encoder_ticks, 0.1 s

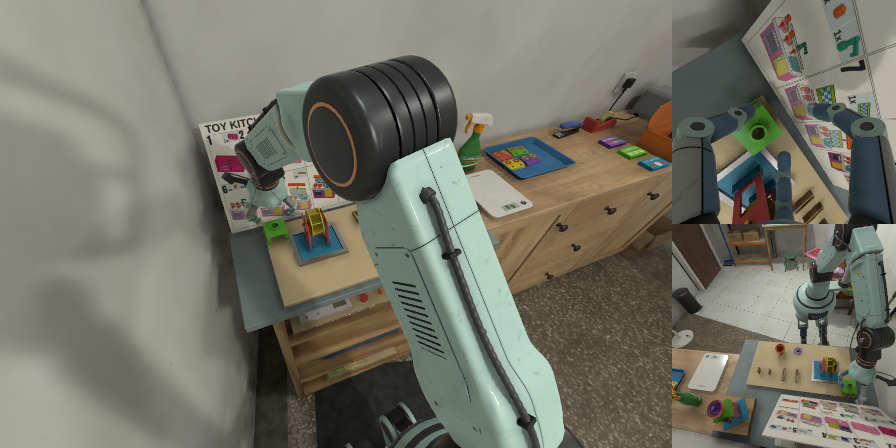R joints -2 27 90 -12 30 84, 618 1 96, 39 -8 -92, 26 -94 20, 74, tips 0 -45 147, 39 22 147, -39 23 146. Torso joints 235. Camera 43 166 634, 58 -38 -72, -55 -84 0
2021,2359,3077,1909,2391,3004,74,0,-45,147,39,22,147,-39,23,146,235

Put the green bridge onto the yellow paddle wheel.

2020,2365,3083,1905,2376,3009,75,0,-45,147,39,22,146,-39,23,146,235
